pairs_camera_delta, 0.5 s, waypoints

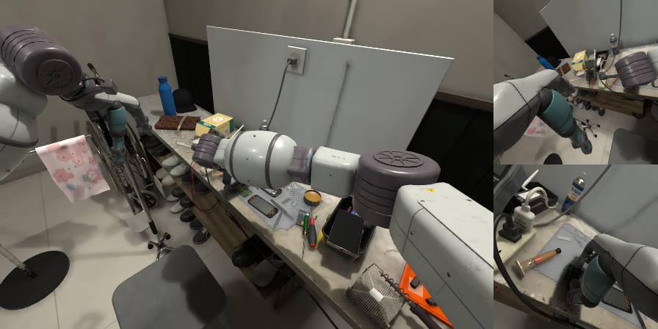R -29 83 832, 1 79 61, 77 -40 50, 18, tips 24 31 134, 26 84 135, 8 54 86. L -299 -58 573, 0 80 60, -8 60 -79, 119, tips 22 14 152, 30 -130 154, 6 -130 154. Camera 574, 0 -80 -60

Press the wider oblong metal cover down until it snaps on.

R: grip=+5 thumb thumb_x=+0 thumb_y=-3 thumb_z=+0 index index_x=-1 index_y=+3 index_z=+0 middle middle_x=+0 middle_y=+0 middle_z=+5 | L: position x=+0 y=+0 z=+0
